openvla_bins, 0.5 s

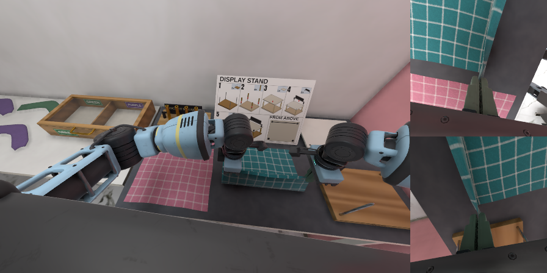R 360 143 506, 14 62 77, 13 -78 61, 2. L 87 119 530, 3 63 78, -12 78 -62, 2. Base. Head 8 50. Camera 1388, 0 -64 -77

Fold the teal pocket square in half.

135 81 193 141 116 138 0 135 80 194 140 135 122 0 128 128 128 128 128
